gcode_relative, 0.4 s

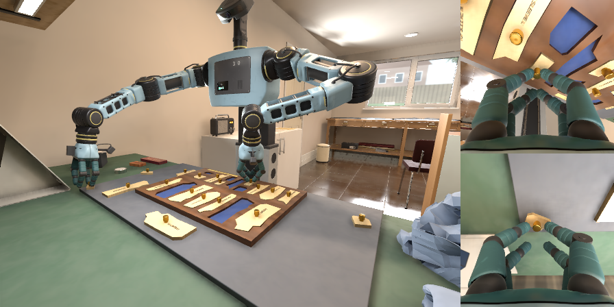R 638 -237 42, 17 -1 -99, 1 100 -1, 21, tips 18 -18 131, 19 19 131, -19 18 131, -19 -18 131. L 258 197 53, -27 -18 -95, 59 -81 -1, 7, tips 19 11 130, 19 -12 130, -19 -6 129, -19 5 129. Base. Camera 866 580 281, -77 -60 -20, -62 79 0

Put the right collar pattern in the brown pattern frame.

T1 G91 G1 X0.0 Y0.0 Z0.0 A0.0 B0.0 C0.0 S12.5
T1 M100 (thumb) 0.0 4.1 0.0
T1 M100 (index) 0.0 -4.8 0.1
T1 M100 (middle) 0.0 -3.7 -0.2
T1 M100 (ring) 0.0 4.1 0.1
T2 G91 G1 X0.3 Y-0.4 Z0.0 A0.0 B0.0 C0.0 S0.0
T2 M100 (thumb) 0.1 6.8 2.6
T2 M100 (index) 0.5 -10.7 4.5
T2 M100 (middle) 0.0 -7.9 4.1
T2 M100 (ring) 0.0 7.3 4.1
